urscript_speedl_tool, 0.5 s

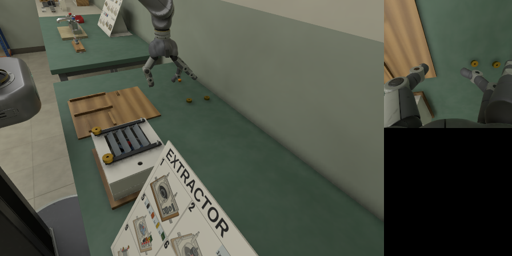R -96 406 825, 2 100 0, 94 -2 34, 74, tips 0 -59 176, 30 125 157, 0 39 169, -30 125 157. Base. Camera 511, 3 63 78, 100 -5 0

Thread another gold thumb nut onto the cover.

speedl(in_tool([-0.045, 0.184, 0.100, 0.03, 0.02, -1.27]), a=5)
rq_move(180)
set_thumb([0.000, 0.033, -0.032])
set_index([0.000, 0.000, 0.000])
set_middle([0.000, -0.013, -0.003])
set_ring([0.000, 0.000, 0.000])
set_base([0.000, 0.000, 0.000])
